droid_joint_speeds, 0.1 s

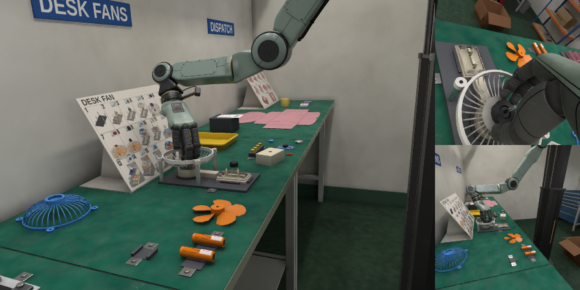R joints -2 29 58 29 -110 -126, 553 96 876, 0 0 -100, -67 74 0, 45, tips 19 24 149, 31 88 150, 8 88 150, -13 48 79. Torso joints 782. Base. Camera 88 969 1156, 38 -89 -25, -93 -37 -6

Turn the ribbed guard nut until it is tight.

[0.01, -0.02, 0.06, 0.03, 0.01, 0.10, 0.68, 0.000, 0.030, 0.000, 0.000, -0.030, 0.000, 0.000, -0.030, 0.000, 0.000, 0.000, 0.000, 0.000, 0.000, 0.000, 0.00]
